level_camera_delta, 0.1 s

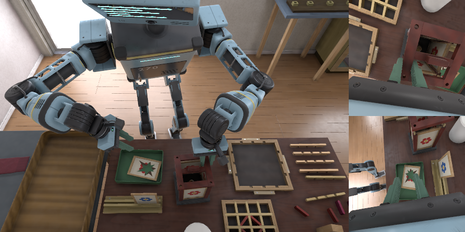R -168 677 372, 53 85 6, 11 1 -99, 31. L 110 728 322, 1 99 -14, -99 -1 -11, 21. Base. Camera 924, -1 81 59, 100 1 0

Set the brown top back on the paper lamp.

R500500500500500500500 L501511501501500499479 B500500500
